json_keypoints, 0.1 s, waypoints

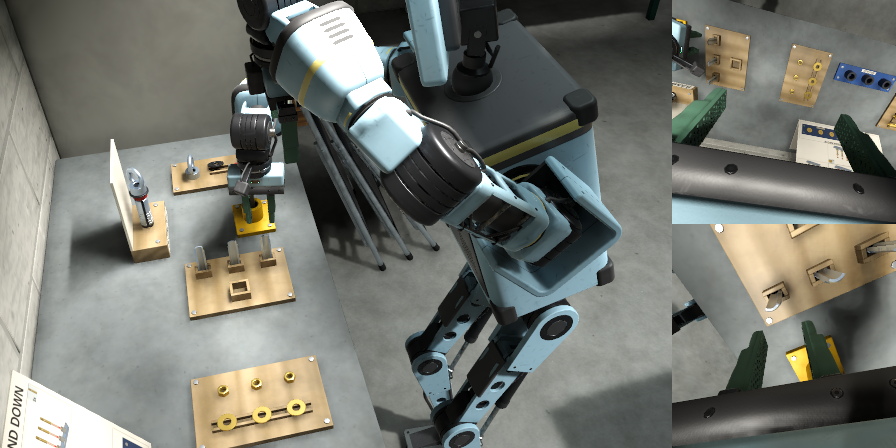R 449 -145 130, 2 4 -100, 98 -21 1, 36. L 415 122 514, 0 -1 -100, 0 100 -1, 110. Base. Camera 522 1000 1109, -15 -73 -66, -97 22 -3
{"right": {"points": [446.8, -150.1, 250.0, 421.9, -139.2, 129.7, 476.9, -150.8, 130.5]}, "left": {"points": [415.5, 122.3, 633.9, 415.5, 186.7, 513.6, 415.2, 56.7, 514.3]}, "base": [0.0, 0.0, 0.000]}

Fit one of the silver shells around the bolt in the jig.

{"right": {"points": [446.6, -125.6, 245.2, 419.6, -126.0, 124.9, 475.8, -127.3, 125.5]}, "left": {"points": [414.3, 122.0, 634.9, 414.4, 186.4, 514.6, 414.2, 56.4, 515.2]}, "base": [-0.4, 0.0, 0.001]}
